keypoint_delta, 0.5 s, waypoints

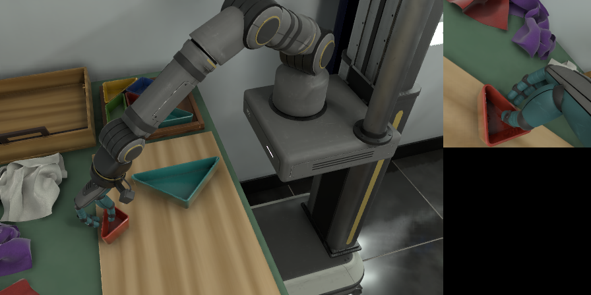R -251 663 484, 15 99 2, -98 15 -13, 18, tips 12 24 104, 20 54 105, 6 55 105. Base. Camera 1486, 0 69 73, 100 0 0

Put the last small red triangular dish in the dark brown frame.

R500504500492502499508500502t500505500i500496500m500495500 B500500500
